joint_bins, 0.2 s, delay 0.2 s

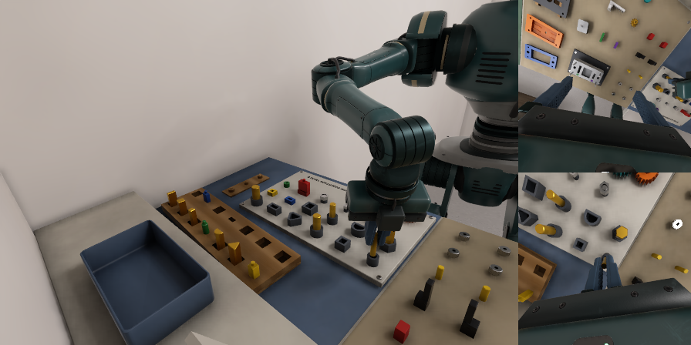R joints 83 26 -90 68 -91 100 16, 521 -189 73, -24 -12 -96, -45 89 0, 9. L joints 107 21 -90 74 -76 100 -126, 523 98 271, 0 0 -100, 0 -100 0, 110. Torso joints 411. Base. Camera 959 -111 420, -72 -53 -44, -56 83 -8

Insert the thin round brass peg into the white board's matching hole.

126 128 127 128 127 126 128 0 128 128 128 128 128 128 128 255 128 128 128 128
